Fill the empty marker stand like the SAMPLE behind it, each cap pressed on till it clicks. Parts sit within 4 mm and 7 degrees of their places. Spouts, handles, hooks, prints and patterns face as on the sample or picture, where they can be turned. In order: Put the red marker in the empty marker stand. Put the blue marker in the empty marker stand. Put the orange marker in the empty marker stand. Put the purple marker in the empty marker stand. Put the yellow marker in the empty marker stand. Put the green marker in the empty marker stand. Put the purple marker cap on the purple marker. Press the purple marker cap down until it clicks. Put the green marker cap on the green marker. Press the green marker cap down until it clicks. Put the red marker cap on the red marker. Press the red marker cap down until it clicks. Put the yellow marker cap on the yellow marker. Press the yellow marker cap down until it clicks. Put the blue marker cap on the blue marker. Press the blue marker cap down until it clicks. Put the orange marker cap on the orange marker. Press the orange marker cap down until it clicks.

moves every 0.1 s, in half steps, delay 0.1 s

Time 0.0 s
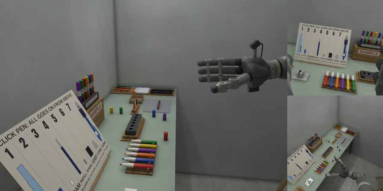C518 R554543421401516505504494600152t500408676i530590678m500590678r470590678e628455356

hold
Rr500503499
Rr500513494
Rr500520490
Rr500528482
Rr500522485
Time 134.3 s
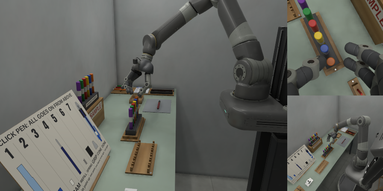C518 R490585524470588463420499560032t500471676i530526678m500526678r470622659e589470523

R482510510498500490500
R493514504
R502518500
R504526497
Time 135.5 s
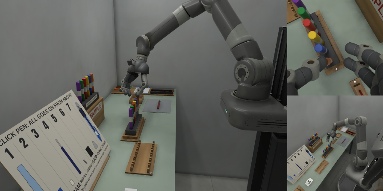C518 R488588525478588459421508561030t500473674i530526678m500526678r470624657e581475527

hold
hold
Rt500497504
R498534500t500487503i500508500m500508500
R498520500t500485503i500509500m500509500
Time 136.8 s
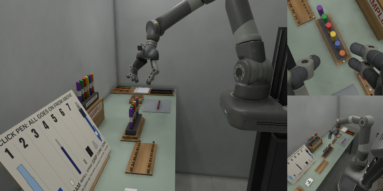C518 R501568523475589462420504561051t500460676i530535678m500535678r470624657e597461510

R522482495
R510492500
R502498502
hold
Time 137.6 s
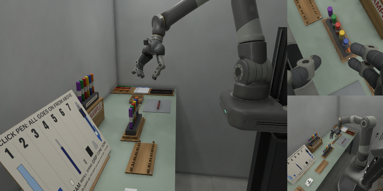C518 R507563522476589462420504560050t500462676i530535678m500535678r470624657e600458504

hold
hold
hold
hold
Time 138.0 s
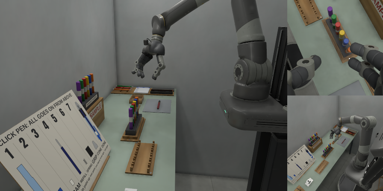C518 R507563522476589462420504560050t500462676i530535678m500535678r470624657e600458504

done
